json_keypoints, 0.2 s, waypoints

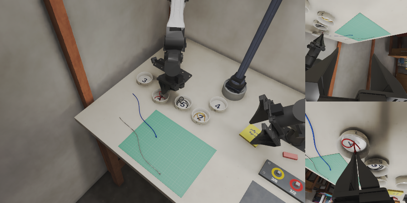R 228 -223 40, 24 18 -95, -96 18 -21, 4. L 258 170 159, 37 -68 -63, 88 48 1, 75. Camera 777 185 831, -47 -40 -78, -65 76 -1
{"right": {"points": [198.5, -244.3, 154.2, 239.1, -225.1, 42.3, 216.5, -220.9, 37.3]}, "left": {"points": [213.6, 251.1, 234.7, 300.2, 192.3, 159.3, 216.7, 146.9, 158.7]}}

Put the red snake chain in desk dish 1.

{"right": {"points": [196.5, -246.0, 142.1, 234.1, -227.6, 29.2, 214.8, -223.9, 25.2]}, "left": {"points": [213.6, 251.1, 234.5, 300.1, 192.2, 159.0, 216.6, 146.9, 158.5]}}
